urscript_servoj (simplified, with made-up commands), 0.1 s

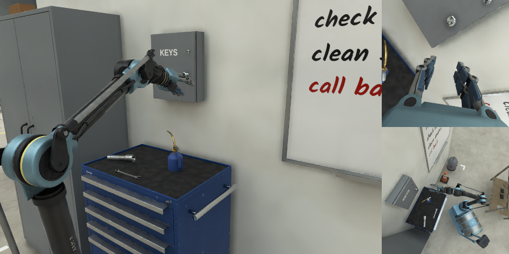R joints -60 -9 67 -33 20 -12, 639 552 446, 63 72 -29, 66 -30 69, 55. Camera 483 -720 577, 14 96 -25, 99 -15 -1
servoj([-1.0428, -0.1555, 1.1643, -0.5692, 0.3468, -0.2152])
rq_move(138)

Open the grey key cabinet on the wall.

servoj([-1.1207, -0.0991, 1.1322, -0.7414, 0.3762, -0.3090])
